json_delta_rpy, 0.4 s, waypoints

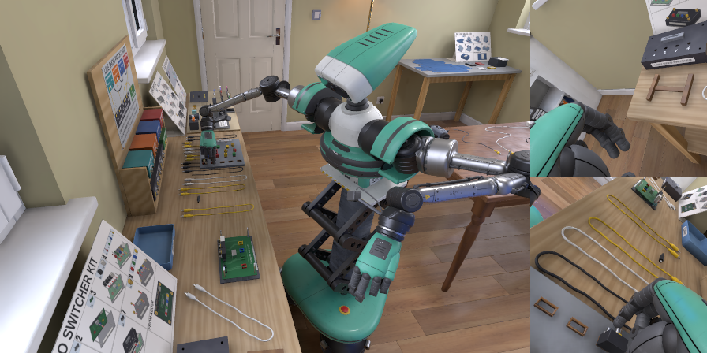R 379 -559 37, 0 0 -100, 35 94 0, 17, tips 15 24 124, 15 69 125, 6 43 74, -10 40 66, -21 39 59. L 421 430 202, 1 0 -100, -92 -39 -1, 22, tips 15 -28 124, 24 -65 125, 7 -65 125, -10 -40 66, -21 -39 59. Base. Camera 855 728 805, -43 -72 -54, -86 51 1

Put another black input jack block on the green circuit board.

{"right": {"position": {"x": 0.1, "y": 0.1, "z": -2.4}, "rotation": {"roll": -0.1, "pitch": 0.0, "yaw": 0.0}, "grip": 0.13, "thumb": {"thumb_x": 0.0, "thumb_y": 5.0, "thumb_z": 0.0}, "index": {"index_x": 0.0, "index_y": -5.0, "index_z": 0.0}, "middle": {"middle_x": -0.1, "middle_y": 0.1, "middle_z": 0.2}, "little": {"little_x": 0.6, "little_y": 0.1, "little_z": 0.1}}, "left": {"position": {"x": -0.2, "y": 0.1, "z": 0.1}, "thumb": {"thumb_x": 0.1, "thumb_y": 0.2, "thumb_z": 0.0}, "index": {"index_x": 0.0, "index_y": 0.7, "index_z": 0.0}, "little": {"little_x": 0.3, "little_y": 0.0, "little_z": 0.0}}, "base": {"forward": 0.0, "left": 0.1, "turn_left": 0.0}}
